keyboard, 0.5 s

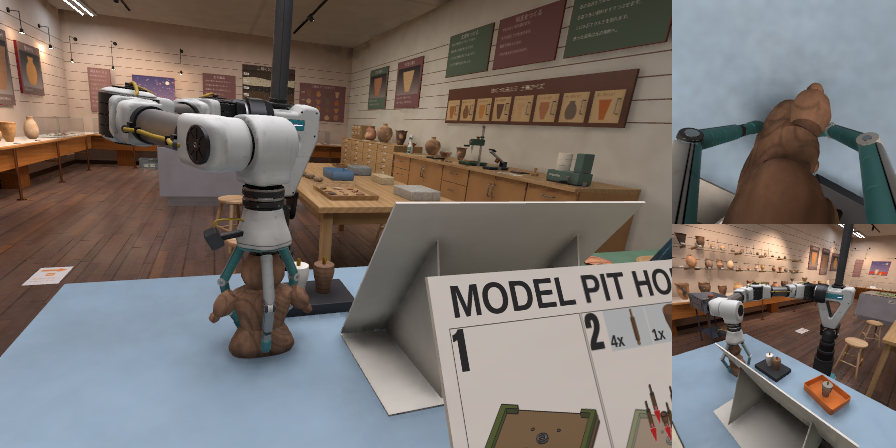R -96 323 530, 0 100 0, -31 0 95, 53, tips 0 -37 199, 24 19 198, -24 19 198. Base. Camera 349, 2 26 97, 100 -6 0

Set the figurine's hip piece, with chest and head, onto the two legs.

> a1 r12 w2 x15 index 4 -2 1 middle -5 -1 1
